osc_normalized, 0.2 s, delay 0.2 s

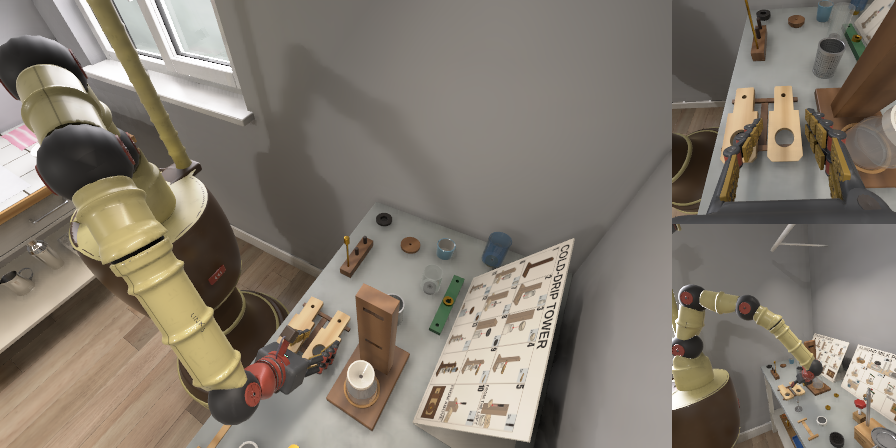R 571 -43 65, 3 71 -70, 100 -5 0, 67. Base. Camera 827 -278 838, -38 56 -74, 87 49 -8

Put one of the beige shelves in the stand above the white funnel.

[0.005, 0.016, -0.058, 0.000, 0.000, 0.000, -0.02, 0.000, 0.000, 0.000]
